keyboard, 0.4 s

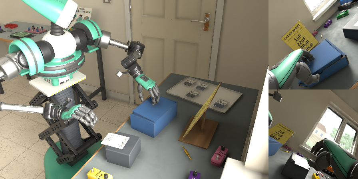R -202 656 883, 79 52 -33, 45 -85 -27, 24, tips 15 27 124, 21 66 125, 4 66 125, -13 67 122, -27 69 109. L 40 694 1094, 8 99 -7, -78 11 62, 56, tips 14 -13 124, 20 -83 125, 4 -85 125, -12 -82 121, -27 -81 109. Base. Camera 1598, -2 49 87, 100 4 0

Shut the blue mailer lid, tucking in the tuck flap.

R> a5 s7 k2 q1 j1 L> a2 f7 w2 i4 j4 x1 thumb 0 1 1 index 1 1 1 middle -1 1 1 little 0 -3 0
